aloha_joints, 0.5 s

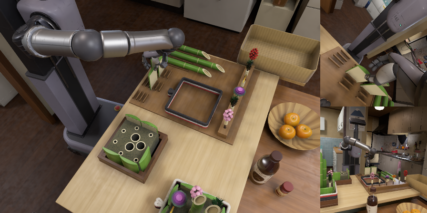R joints 110 13 56 76 149 89 53, 430 4 122, 0 0 -100, -99 14 0, 19, tips 12 24 104, 20 56 105, 5 55 105, -9 34 55. Torso joints 738. Base. Camera 720 -624 851, -22 52 -83, 94 33 -4
[1.925, 0.228, 0.981, 1.331, 2.609, 1.562, 0.934, 0.24, 0.012, 0.024, 0.104, 0.020, 0.056, 0.105, 0.005, 0.055, 0.105, -0.009, 0.034, 0.055, 0.738, 0.000, 0.000, 0.000]

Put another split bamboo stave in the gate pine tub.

[1.864, 0.242, 1.007, 1.341, 2.550, 1.536, 0.948, 0.24, 0.012, 0.024, 0.104, 0.020, 0.055, 0.105, 0.005, 0.054, 0.105, -0.009, 0.034, 0.055, 0.738, 0.000, 0.000, 0.000]
